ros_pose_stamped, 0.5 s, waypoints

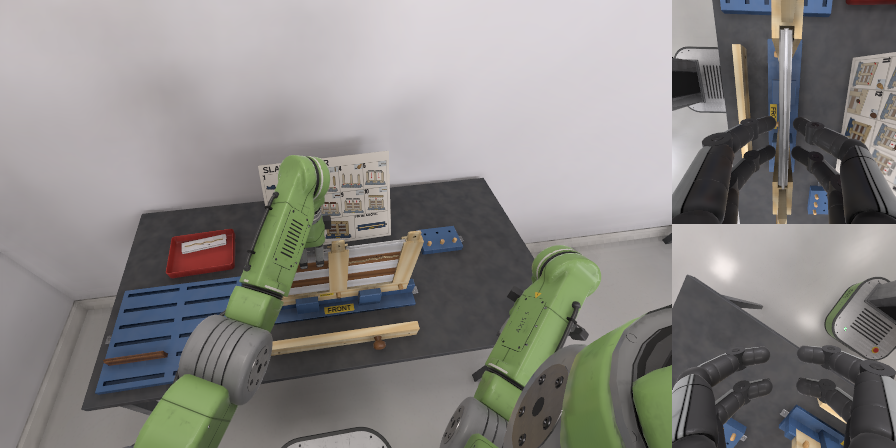R 300 -463 918, -5 -11 -99, -58 82 -6, 25, tips 18 -20 131, 18 20 131, -18 20 130, -18 -20 131. L 525 -14 997, 1 1 -100, 100 0 1, 17, tips 18 17 146, 18 -17 147, -18 -17 147, -18 17 147. Base. Head -9 52. Camera 108 -13 1639, 61 -9 -78, -15 -99 0
right_pose: {position: {x: 0.3002, y: -0.4631, z: 0.9181}, orientation: {x: 0.300, y: -0.952, z: 0.042, w: 0.042}}
right_gripper: {position: 0.0247}
right_thumb: {thumb_x: 0.0184, thumb_y: -0.0203, thumb_z: 0.1307}
right_index: {index_x: 0.0184, index_y: 0.0204, index_z: 0.1306}
right_middle: {middle_x: -0.0184, middle_y: 0.0200, middle_z: 0.1305}
right_ring: {ring_x: -0.0184, ring_y: -0.0201, ring_z: 0.1305}
left_pose: {position: {x: 0.5246, y: -0.0136, z: 0.9973}, orientation: {x: -0.708, y: -0.706, z: -0.007, w: 0.003}}
left_gripper: {position: 0.0174}
left_thumb: {thumb_x: 0.0185, thumb_y: 0.0168, thumb_z: 0.1464}
left_index: {index_x: 0.0184, index_y: -0.0166, index_z: 0.1466}
left_middle: {middle_x: -0.0184, middle_y: -0.0169, middle_z: 0.1468}
left_ring: {ring_x: -0.0184, ring_y: 0.0167, ring_z: 0.1465}
base: {forward: 0.0000, left: 0.0000, turn_left: 0.000}
head: {pan: -0.150, tilt: 0.900}

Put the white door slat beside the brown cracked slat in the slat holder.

right_pose: {position: {x: 0.3000, y: -0.4629, z: 0.9183}, orientation: {x: 0.300, y: -0.952, z: 0.043, w: 0.042}}
right_gripper: {position: 0.0246}
right_thumb: {thumb_x: 0.0184, thumb_y: -0.0205, thumb_z: 0.1302}
right_index: {index_x: 0.0184, index_y: 0.0203, index_z: 0.1306}
right_middle: {middle_x: -0.0184, middle_y: 0.0193, middle_z: 0.1305}
right_ring: {ring_x: -0.0184, ring_y: -0.0203, ring_z: 0.1306}
left_pose: {position: {x: 0.5238, y: -0.0135, z: 1.0168}, orientation: {x: -0.708, y: -0.706, z: -0.007, w: 0.003}}
left_gripper: {position: 0.0199}
left_thumb: {thumb_x: 0.0185, thumb_y: 0.0173, thumb_z: 0.1464}
left_index: {index_x: 0.0184, index_y: -0.0176, index_z: 0.1466}
left_middle: {middle_x: -0.0184, middle_y: -0.0181, middle_z: 0.1468}
left_ring: {ring_x: -0.0184, ring_y: 0.0177, ring_z: 0.1466}
base: {forward: -0.0001, left: -0.0001, turn_left: 0.000}
